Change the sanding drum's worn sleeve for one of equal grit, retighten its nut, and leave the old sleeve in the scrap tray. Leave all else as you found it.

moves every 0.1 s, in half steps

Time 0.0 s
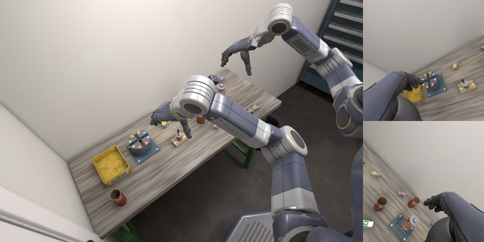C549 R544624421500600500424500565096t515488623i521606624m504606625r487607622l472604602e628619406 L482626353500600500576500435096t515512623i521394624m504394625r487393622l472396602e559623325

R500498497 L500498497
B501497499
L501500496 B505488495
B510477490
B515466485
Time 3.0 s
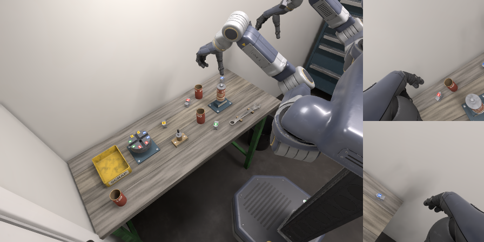C549 R593624486500600500436500577096t515488623i521606624m504606625r487607622l472604602e673619456 L520626430500600500564500423096t515512623i523395624m506394625r488458586l478456591e591623389

Lr501507471l502516462
Lr501501489
Lr501500496
Rm500499500 Ll501500498
Ri498500500m500488501r500494501l500499500 Ll501500498
Ri496500500m500457488r500467498l502482507
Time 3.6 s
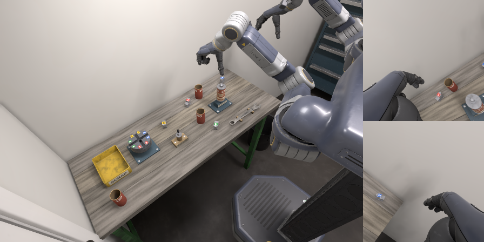C549 R593624486500600500436500577096t515488623i521606624m504603626r487605622l472604602e673619456 L520626430500600500564500423096t515512623i524395624m506394625r490460567l479462562e591623389

Ri495500500m501442464r502439474l505451500 Ll500500498
Rm502457455r502445453l507438474
Ri498500500m502481466r504470452l505457455
Rr502495472l503486462 Ll500499499
Rm500498493r500499491l501500480
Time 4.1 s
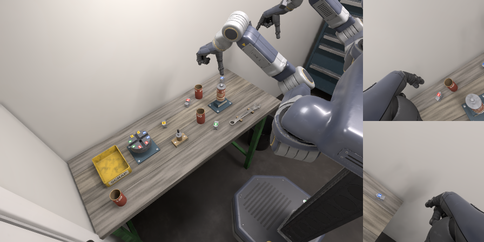C549 R593624486500600500436500577072t515488623i516605624m506545580r490540574l478538572e673619456 L520626430500600500564500423096t515512623i524395624m506394625r490460566l479462560e591623389

Rm500499495r500500495
R496500492500502500500t500507501i500493501l501500496 L499500492t500493501i500510501m500508500
R486504485500504500500t500512501i500489501r500500497 L496504482t500488501i500515501m500512500
R469512475500508500500t500513501i500487501l500500499 L490510466500502500500t500488501i500513500m500512500
R453520463500512500500t500511497i500487492 L481516447t500488500i500504500m500512500
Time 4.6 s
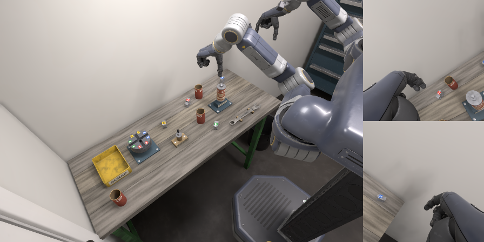C549 R591625485500600500438500578058t515497624i516596625m506543574r490540566l479539560e670619457 L520627427500600500564500423083t515503624i524407626m506403625r490460566l479461560e591624389

R439524451500516500500t500511491i500486486 L475520432500502500500t500495500i500504500m500505500
R429528444500520500500t501513483i501488484e436490520 L471524420500504500500t500495500m500505500
R425530441501522498500t501510486i501491490e426486521 L469526413500504500500t500494500i500505500r500500499l500500499e491496506
R425532441502522501500t500506491i500497495e423476518 L471528410500504500500t500498500i500501500l500500499e493478507
R425532441502522501500t500504497i500498499e423462514 L471526410500504500500l501500500e486468512
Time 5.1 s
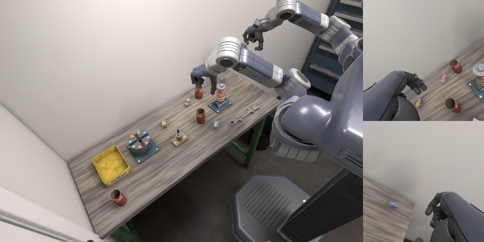C549 R571635469500600500454500589028t516516608i516575608m506543574r490540566l479539559e653616463 L512635405500600500561500421064t515492624i524414625m506413625r491460566l479461559e588624390

R425532441500522500500e417448509 L470526412l500500501e477460515
R423532442500520500500i501496499m500500499r500500499e410448502 L470528412500504500500e472450519
R423532442500520500500i500499500m500501500r500501500e401458493 L470528412e463438520
R425532441500522500500r500501500e396468484 L472526416499504502500e448442517
R426530442499522502500t500501500m500500501r500500501e399474476 L473522424e436456518
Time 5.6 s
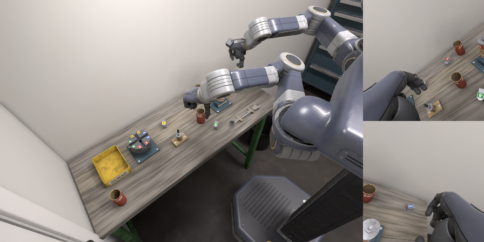C549 R550644454501600500474500596025t517519607i516574607m506544574r490541566l479539559e626603462 L504642381500600501558501419066t515493624i524413625m506413625r491460566l478461560e578610395

R433528446499520502500e405486471 L478518438e444460509
R444526455500516500500e421490470 L487512456498502499500e455468504
R460530466500512500500e444490475 L494506474e470484503
R477536481r500500499e467504484 Le489496502
R491540491500502503500e485518494
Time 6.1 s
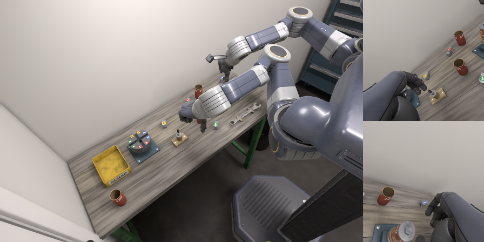C549 R536652444501600500487500599024t517520607i516574608m506543575r490540567l479539559e608601455 L500646371500600500557500418066t515493624i524413625m506413625r491460566l478461560e568603396

R500538497
R501526498500500500500
R501510498
hold
hold
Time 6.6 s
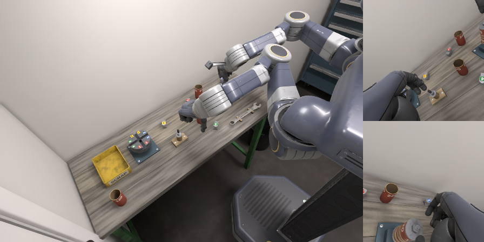C549 R535659443500600500487500599024t517520607i516574608m506543575r490540566l479539559e607604455 L500646371500600500557500418066t515493624i524413625m506413625r491460566l478461560e568603396

hold
hold
hold
R502498497 L502498497
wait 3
R501508498t500504500i500495500
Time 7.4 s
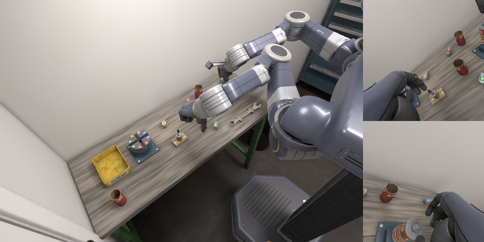C549 R536659443500600500487500599024t517520607i516574608m506543575r490540566l479539559e607604455 L500645371500600500557500418066t515493624i524413625m506413625r491460566l478461560e568603396

R503518500500502500500
R502524501t501505500i501495500
R500526500i501495500
R501524498500502500500i500495500
R503520500t500502499i500495500
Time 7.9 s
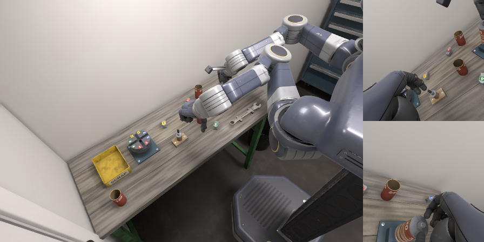C549 R536665443500600500489500599015t517525607i517566608m506543575r490540566l479539559e607608455 L500645371500600500557500418066t515493624i524413625m506413625r491460566l478461560e568603396

Rt500503499i501495500
R501502498t500503500i501495500
Rt500503500i500495500
Rt500504500i500499500
Rt500504500
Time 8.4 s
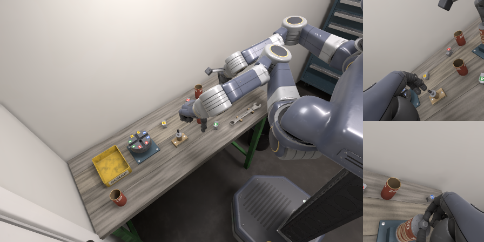C549 R536667443500600500489500599008t517529606i518561608m506543575r490540566l479539559e607609455 L500645371500600500557500418066t515493624i524413625m506413625r491460566l478461560e568603396

Rt500504500i500501499
R501498498t500504500
Rt501506497i501492496m500500498r500500499l500500499
R500500500t502513493i503484492m500500497r500500497l500500497
R500502500502496501500t503519488i505479487m500500497
R501502498500478500500i504480488m500500497r500500497l501501497e517494510
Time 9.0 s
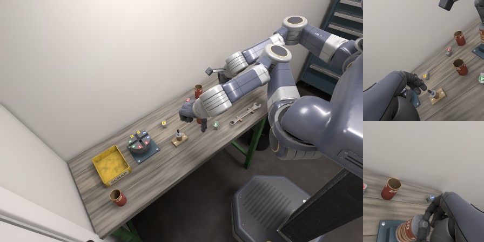C549 R536667443500600500485500599004t518533606i518561608m506543572r490540563l479539557e607609455 L501645371500600500557500418066t515493624i524413625m506413625r491460566l478461560e568603396

R500502500500456500500t502520488m500500497r500500497l501501498
R500502500500428500500m500500497r500500497l501501498e566490528
R498502499500406500500i504480487m500500497r500500497l500500498e584492531
R498502499498398499500e592496527
R498502499500398500500m500500497r500501497l500500498
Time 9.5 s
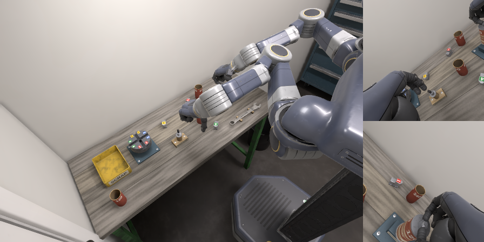C549 R535667444501600500420501560004t518533606i518560608m506543567r490540559l479540554e625606462 L501645371500600500557500418066t515493624i524413625m506413625r491460566l478461560e568603396

R500502497500408500500e566496511
R500504497500420500500m500500497l500501498e545492506
R500502497499428502500m500501498r499501499
R500502497499438502500
R501502496499452502500 L500500497
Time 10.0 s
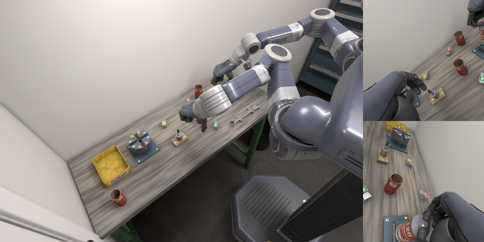C549 R535666444500600500400500496005t518533607i518560608m506544564r490542557l478541551e637608463 L501645371500600500557500418066t515493624i524413625m506413625r491460566l478461560e568603396

R501502496500474500500m500501499r500501499l500501499e500514500
R501502496500492500500
hold
hold
Rt501514492i503486492
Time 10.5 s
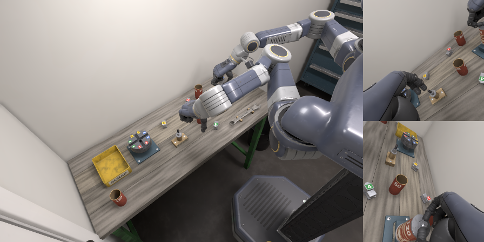C549 R535666444499600500401499489005t518533606i518560608m506545563r490542556l478542551e637609463 L500645371500600500557500418066t515493624i524413625m506413625r491460566l478461560e568603396

R502500497t500503499i501496499
R512498497t500499500i499501500
R522496494t500497500i497503500
R522498476t501495501i499502499
R513500458t500496500i500499498
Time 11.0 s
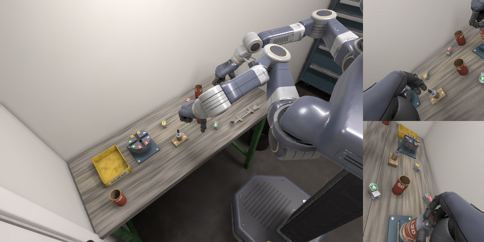C549 R538666441499600500401499489011t518530607i518566609m506545563r490542556l478542551e639609464 L500646371500600500557500418066t515493624i524413625m506413625r491460566l478461560e568603396

R489500465t500498500e474490498
R465498487i500500499m500499504r500500503l500498503
R468500517m500498507r500499504l500499503
R485500541m500498507r500497505l501498506
R494498553m500500506r500499505l500499504
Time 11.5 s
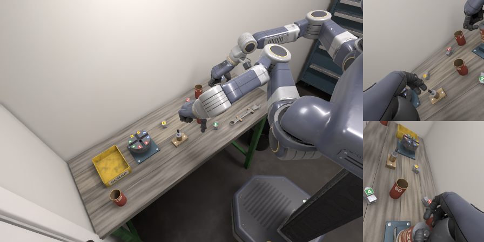C549 R532666442500600499401500488012t524528607i518565607m506543570r490540561l478540555e634609463 L500646371500600500557500418066t515493624i524413625m506413625r491460566l478461560e568603396

R501498560t496501500m500500504r500499504l500500503
R519500553t493502499r500501503l500500502e523504502
R533502533t489504498m500500501r500500502e538500503
R529502484t496502499m500500501l501499502e526494502
R518496451t498501500r500500501
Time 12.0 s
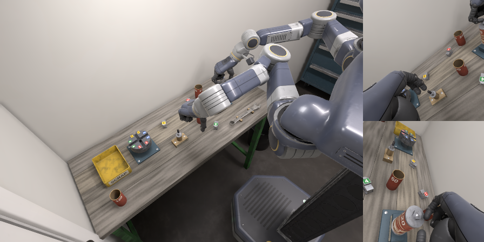C549 R537666448500600499401500489010t517529606i518565607m506543573r490540565l478539559e640610464 L500646372500600500557500418066t515493624i524413625m506413625r491460566l478461560e568603396

R511494437r500500501
R505498432
R485502452
R463498486t500499500
R467500518e470502498
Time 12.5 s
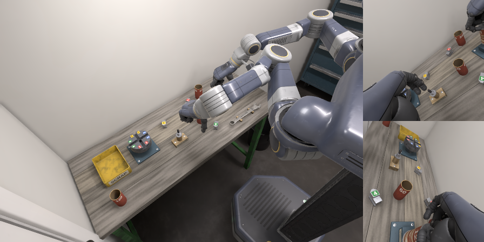C549 R533666438500600500401500489010t517529606i518565607m506543574r490540566l479539559e635608463 L501645371500600500557500418066t515493624i524413625m506413625r491460566l478461560e568603396

R483500544
R495498555500500500500
R500498562t496501500
R520504554
R537506541t486504499
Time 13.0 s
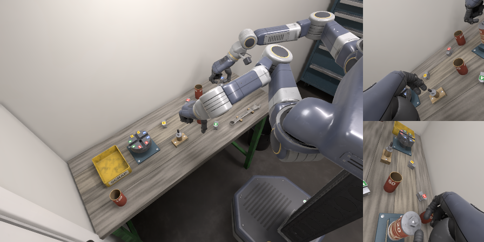C549 R535666450500600500401500489012t519528607i518565607m506543574r490540566l479539559e636610463 L500645370500600500557500418066t515493624i524413625m506413625r491460566l478461560e568603396

R529504487e526496502
R518496451t499501499m500500501e509480501
R511494437e499482502
R505496435t501499500
R485500452i501494498
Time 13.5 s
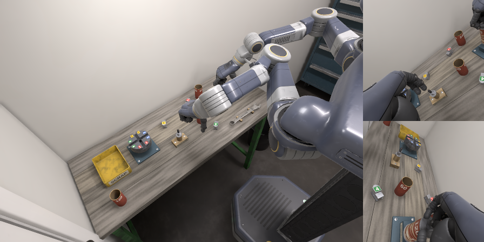C549 R538665438500600500401500489011t517529606i518566608m506543574r490540566l479539559e639607464 L500645371500600500557500418066t515493624i524413625m506413625r491460566l478461560e568603396

R463498486i500498500
R469500519
R486500544
R494498553
R500500562e504506501
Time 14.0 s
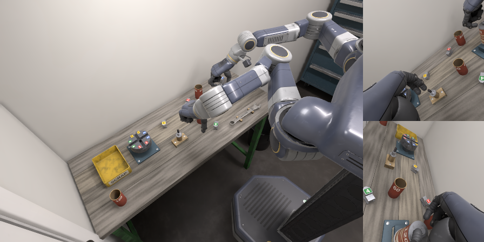C549 R532665444500600499401500488013t527526607i518565608m506543575r490540566l479539559e634610463 L501645370500600500557500418066t515493624i524413625m506413625r491460566l478461560e568603396

R517504554t494502500
R533504533t491504498
R530500482t497502499
R517494448t498501500
R510494435t499500500
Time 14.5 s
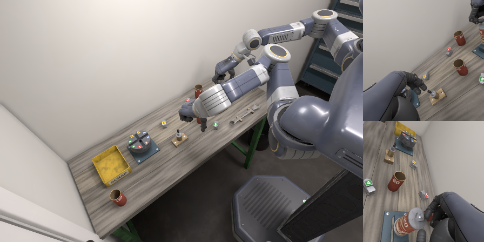C549 R538665447499600500401500490011t517529606i517567609m506543575r490540566l479539559e640609464 L500645371500600500557500418066t515493624i524413625m506413625r491460566l478461560e568604396

R505498432e486486499
R485502452e471490499
R463500486
R467500518
R483500544
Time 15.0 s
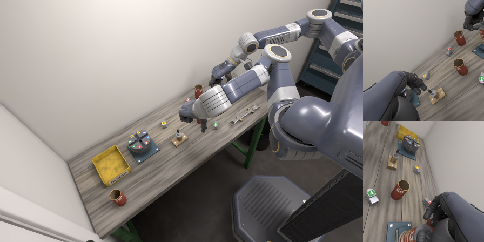C549 R533665439500600500401500489011t517529606i517565608m506543575r490540566l479539559e634608463 L500645371500600500557500418066t515493624i524413625m506413625r491460566l478461560e568603396

R495498555
R500500562
R520504554t493500500e523506502
R538504543t488500500e542496503
R535502513t486501499
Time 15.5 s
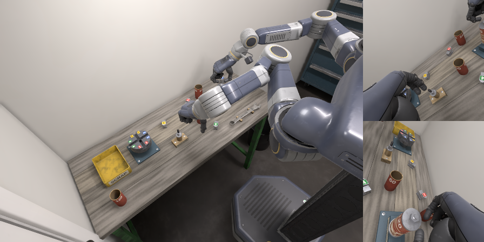C549 R536665449500600500401500490011t521528607i517565608m506543575r490540566l479539559e639609463 L500646370500600500557500418066t515493624i524413625m506413625r491460566l478461560e568603396

R520500458
R510496438
R502496432i500499499
R484500439e467492498
R466498483e458496497
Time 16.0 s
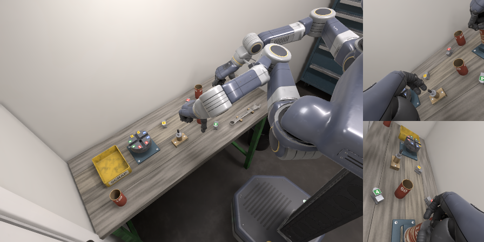C549 R535665437500600500401500489011t517529606i517565608m506543575r490540566l479539559e637607464 L501645370500600500557500418066t515493624i524413625m506413625r491460566l478461560e568603396

R469500519e471506499
R487500542e494508501
R508498533e512508501
R520500520
R516502512
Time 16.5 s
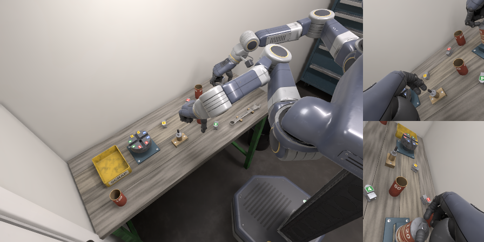C549 R535665443500600500401500489011t518529606i517565608m506543575r490540566l479539559e636608463 L500645371500600500557500418066t515493624i524413625m506413625r491460566l478461560e568603396

Rt496500500
Rt499500500
Rt501500500
Rt501500500
hold
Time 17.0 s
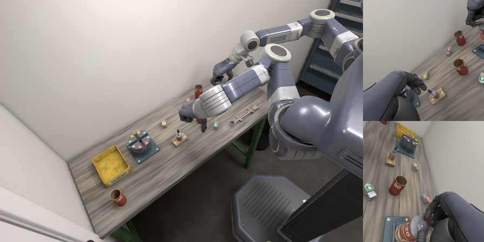C549 R535665444500600500401500489011t517529606i517565608m506543575r490540566l479539559e637608464 L500645371500600500557500418066t515493624i524413625m506413625r491460566l478461560e568603396

R507498500
R519500501
R521500488
R517502463
R500502456
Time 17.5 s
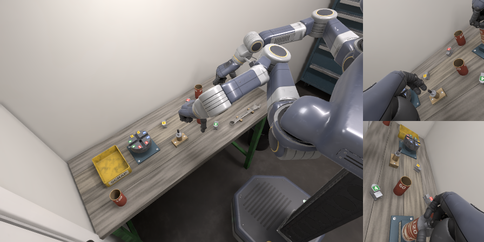C549 R538665439500600500401500489011t517529606i517566608m506543575r490540566l479539559e640608464 L500646371500600500557500418066t515493624i524413625m506413625r491460566l478461560e568603396

R473498473i501496499e462488497
R463498500i500499500e462498497
R475500531e486510499
R491500550
R497498559
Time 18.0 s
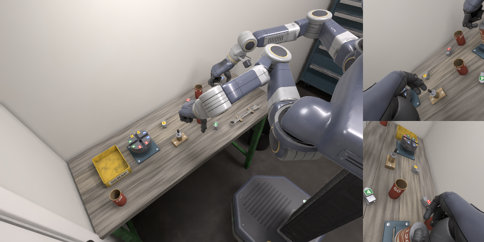C549 R532665443500600499401500488012t526527607i518565608m506543575r490540566l479539559e634608463 L501645370500600500557500418066t515493624i524413625m506413625r491460566l478461560e568603396

R508500560t495501500
R528502547
R533504506t493503499e530496502
R524498463t498501500
R513494441t499500500
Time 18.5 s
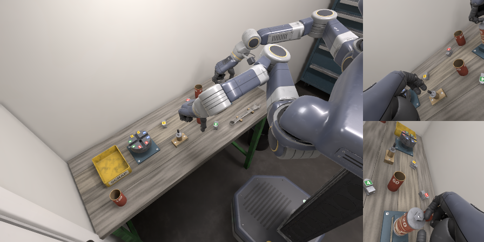C549 R538665447500600500401500490011t517529607i517567609m506543575r490540566l479539559e640609464 L500646371500600500557500418066t515493624i524413625m506413625r491460566l478461560e568604396

R508496437
R495500435
R473500468i501495498
R463500503i500499500e462500497
R475500534
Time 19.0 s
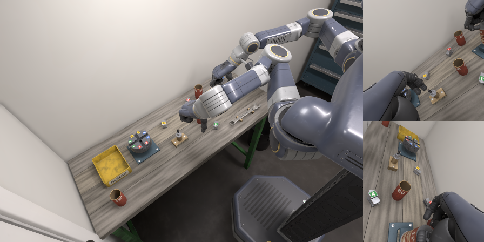C549 R533665439500600500401500489011t517529606i518565608m506543575r490540566l479539559e634607463 L500645371500600500557500418066t515493624i524413625m506413625r491460566l478461560e568603396

R491500550
R496500556
R509502559
R530502551t488501500
R535502520t487504498e538498503
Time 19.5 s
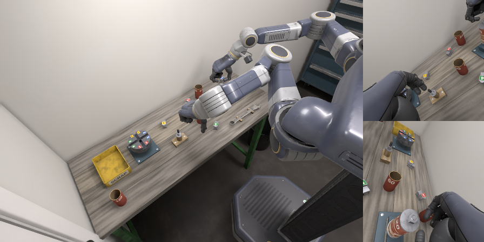C549 R536665450500600500401500489011t518528607i517565608m506543575r490540566l479539559e638610463 L500646371500600500557500418066t515493624i524413625m506413625r491460566l478461560e568603396

R525500466t497501499e519486501
R513496441t501500500
R508494434
R496500438i501495498
R472500470i501496498
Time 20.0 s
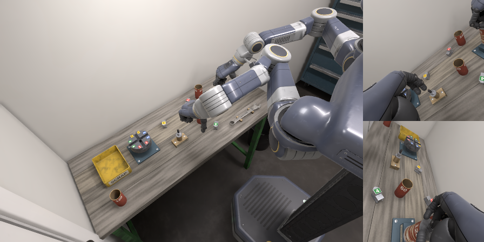C549 R537664438500600500401500489011t517528607i517566608m506543575r490540566l479539559e638607464 L500645371500600500557500418066t515493624i524413625m506413625r491460566l478461560e568603396

R465500504
R477500535e483506500
R497500538e504502501
R516498522
R519500514t495501500
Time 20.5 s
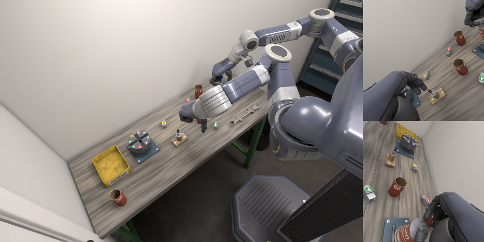C549 R534664443500600500401500489012t520528607i518565607m506543575r490540566l479539559e636608463 L500645370500600500557500418066t515493624i524413625m506413625r491460566l478461560e568603396

hold
hold
Rt501500500
R502498497t501500500
R502500497500512500500
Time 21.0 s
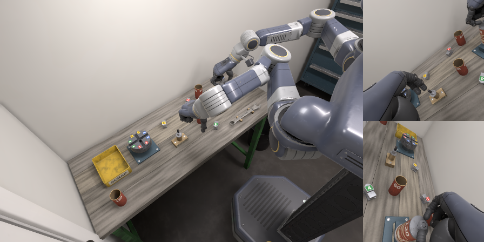C549 R535664444500600500400500490010t518529607i518565607m506543575r490540566l479539559e637608464 L500645371500600500557500418066t515493624i524413625m506413625r491460566l478461560e568603396

R501500498500532500500
R501500498502546501500
R501500496503550500500
R501502496501538498500e478480496
R500500497500518500500
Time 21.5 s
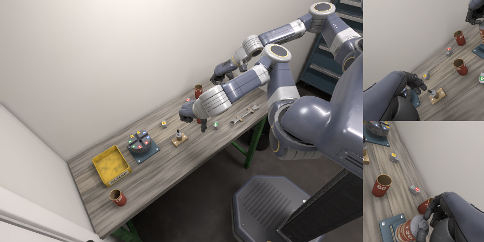C549 R535665444500600501404500526010t518529607i518565607m506543575r490540566l479539559e634602463 L500645371500600500557500418066t515493624i524413625m506413625r491460566l478461560e568603396

hold
hold
Rt500504500i500496501
Rt500505500
Ri501495500
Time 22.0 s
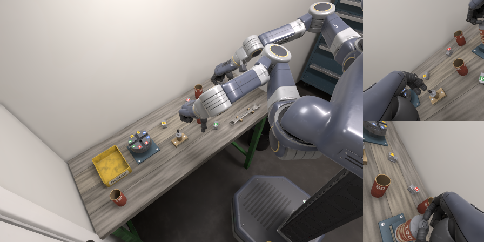C549 R535665444500600500404500527006t518532607i518562608m506543575r490540566l479539559e634602463 L500645371500600500557500418066t515493624i524413625m506413625r491460566l478461560e568603396

Rt500502500
Rt500502498i501495497m500500499r500500499
R501500498500498500500t501507495i501491495m500500497r500500497l500500498
R501498498500480500500t501511493i502489493l501500497
R500498497500458500500i502489494m500500497r500500497
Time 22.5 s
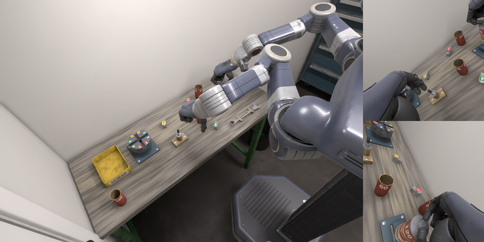C549 R535665444500600500402500521005t518533606i518560608m506543572r490540563l479539558e635602463 L500645371500600500557500418066t515493624i524413625m506413625r491460566l478461560e568603396

R500500497500442500500t501512495i502487494m500500497r500500497l501501497
R500500497500432500500m500500497
R500498497500430500500m500500497r500500497l500500498
R500498497500438500500t501512494m500500497r500500497l500500498e482538497
R500496497500452500500
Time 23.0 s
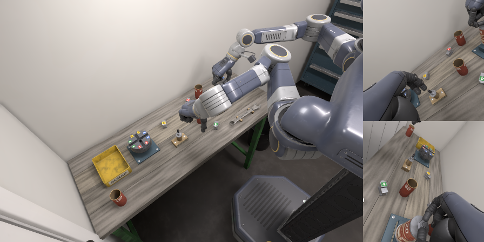C549 R535665444501600500409500459004t518532607i518560608m506543567r490540559l479540553e635613463 L500646371500600500557500418066t515493624i524413625m506413625r491460566l478461560e568603396

R500490497502474501500m500500497r500501498l500501498
R502482497
R501476498
R501474498m500501498r499501499l500501499
R501478498
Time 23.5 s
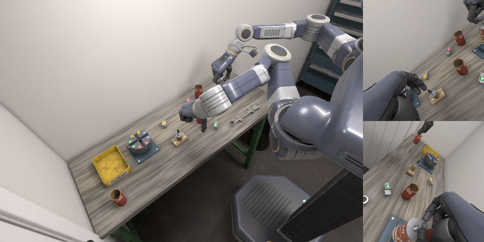C549 R535660443500600500412500453005t518532607i518560608m506544564r490541557l478541552e633612463 L500645371500600500557500418066t515493624i524413625m506413625r491460566l478461560e568603396

R501482498
Rm500501499r500501499
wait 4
R500500497
hold
hold
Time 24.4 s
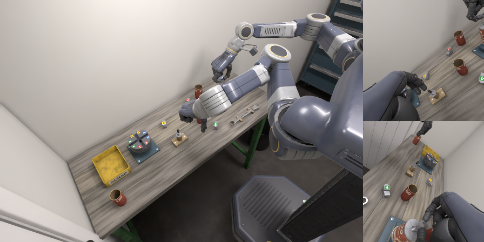C549 R535658444500600500412500453005t518532607i518560608m506545563r490542556l478542551e633611463 L500645371500600500557500418066t515493624i524413625m506413625r491460566l478461560e568603396

R501488498e497486500
R503478500500502500500
R508482503500510500500
R515492506500520500500
R524500515500530500500
